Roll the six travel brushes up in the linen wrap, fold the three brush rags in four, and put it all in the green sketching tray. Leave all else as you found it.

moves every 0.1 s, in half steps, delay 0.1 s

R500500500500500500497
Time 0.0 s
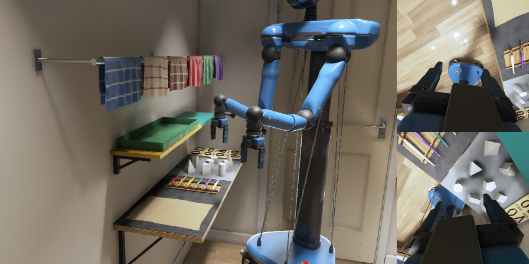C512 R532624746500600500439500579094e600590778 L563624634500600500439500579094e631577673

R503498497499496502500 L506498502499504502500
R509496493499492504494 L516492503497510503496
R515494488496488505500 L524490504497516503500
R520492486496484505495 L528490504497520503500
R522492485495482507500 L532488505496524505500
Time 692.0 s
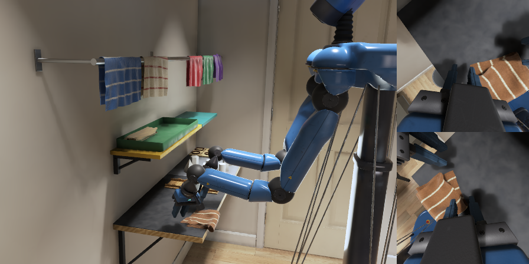C512 R500662617462585464433501574035e602619640 L481665589468589534587513547028e575618546

R505492498512484508500 L507486487496522511500
R508494496516482510500 L507488487495526513500
R508494494517480512504 L509488486495528515500
R508494496517480512500 L509488486497530516500
R508492496517480512500 L510488484497532516500
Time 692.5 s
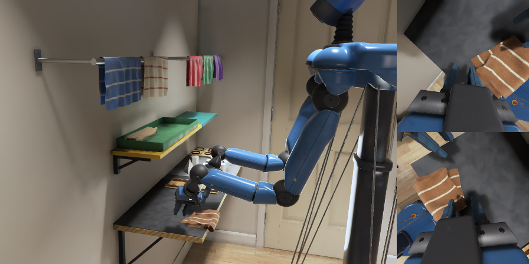C512 R501660616459586469422485561039e604620639 L483661585466586538593526524028e579620543

R508494494519480513500 L510488484494530517500
R509496493519480513505 L510488484494530517500
R511496493519482513500 L514492484495530515500
R510494495519484513500 L512492483495526515500
R510496495519484513500 L512492483495524515500
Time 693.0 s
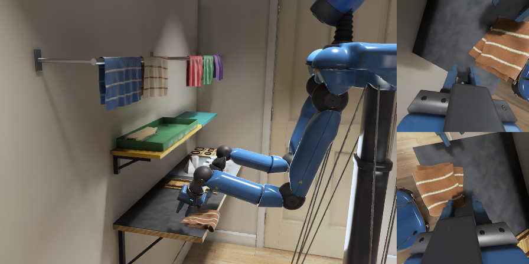C512 R504659614453585476416465541044e609621638 L486658581465583544591541495028e584621540

R511496493519486513504 L514492484495522513500
R512498491517490510500 L512492483495516513500
R512498491516494510500 L512494485496512511500
R512498491516498510500 L512494485497508509500
R512500490516500510505 L512494483495504507500
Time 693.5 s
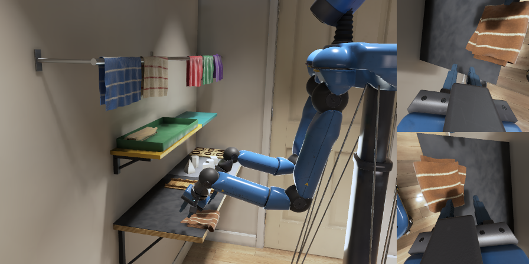C512 R507658612446583486417450525048e615623637 L489656576463580547583551478028e589623538

R515502488513504511500 L515496482495500507500
R521508484513508511503 L517498483497496508500
R523512476517510512500 L519498481497496508500
R525518471517510512503 L519496481497496508500
R526520469517510512500 L519496481497496508500
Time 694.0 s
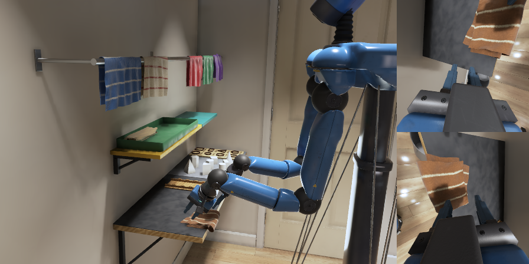C512 R512660607437578501424438521059e622624636 L494655571456579543579556477028e596624537

R528522470517510512503 L519498481497496508500
R525520471514510514500 L517498483498496506500
R524518475511510510503 L515498486496498505500
R519514481510508508500 L512500490496498505500
R511508487506504506500 L507498492
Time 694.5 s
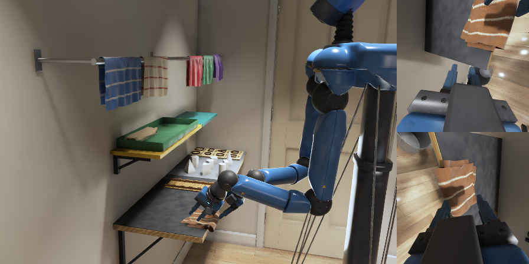C512 R519665600430569518434427519065e626624635 L499655567450577540576561478028e605625536

hold
hold
hold
R500500500
L502500501
hold
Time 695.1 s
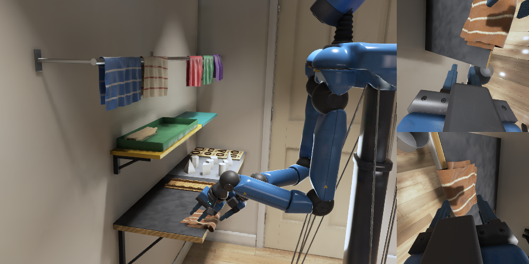C512 R520666598428567520436426518065e626624634 L499655566449577539576561478028e607625536

hold
hold
hold
L492502510501500498500
L484504520503502497500
L478504526505504493500
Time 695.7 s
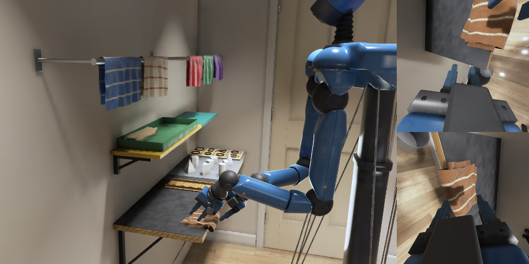C512 R520666598428567520436426518065e626624634 L498655567450577540576561478028e606625536

L474504531503504492500
L475506534503504491500
L477506534505504491497
L478506531505504491500
L483506530505504491497
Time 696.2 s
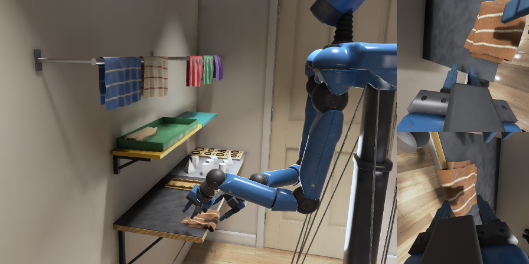C512 R520666598428567520436426518065e626624634 L491657576458579545580555478028e595624538

L488506528505500491500
L492506527504498489500
L493506525503494484500
L493506525506490483500
L495508526507486481500
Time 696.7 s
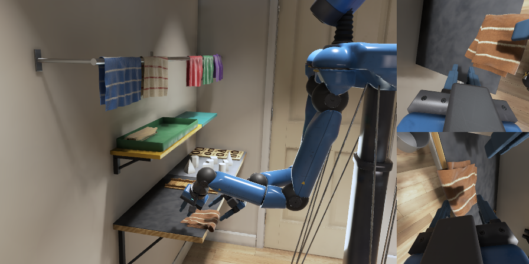C512 R520666598428567520436426518065e626624634 L488659584466581547587546482025e586622540

L494508528506482479500
L494508528504480476500
L495506526504478476500
L498508525505476474500
L498508525507476475500
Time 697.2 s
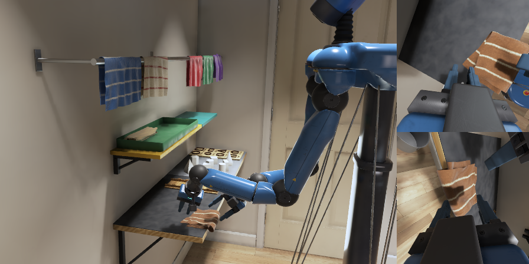C512 R520666598428567520436426518065e626624634 L487661591476585546596526501025e579620543

L498506523506476477500
L499508521504478478500
L500508519503480480500
L500510517502480482500
L499510515503482484500
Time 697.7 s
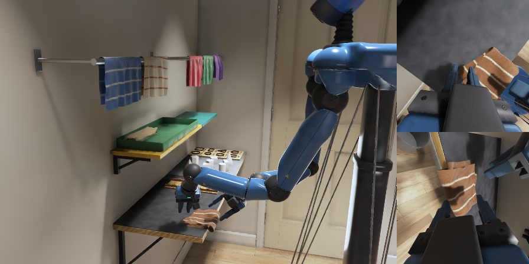C512 R520666598428567520436426518065e626624634 L486664597485588546597505523025e572617547

L500508513503486486500
L499508508501492492500
L501510504499494496500
L501512503
L500514500501500498500
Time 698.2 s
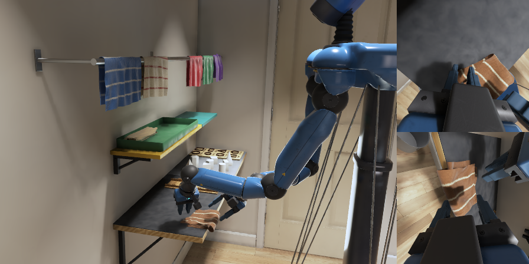C512 R520666598428567520436426518065e626624634 L486667600488588546594495534025e569616548

L501516498
L500516500
L500518500
L500516500
L500514500
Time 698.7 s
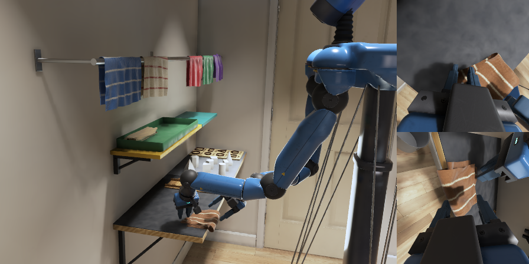C512 R520666598428567520436426518065e626624634 L486672600489588546594494533025e569615548

L500510500
hold
hold
hold
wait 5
L500498500500496500500
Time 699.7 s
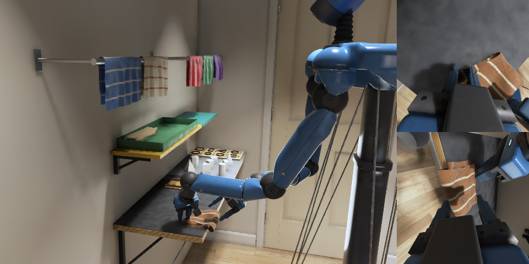C512 R520666598428567520436426518065e626624634 L486673600489588546594495533025e569615548

L500494500500492500500
L501496496500488500500
L502498494503484499500
L502500494503486499500
L502498494501490498500
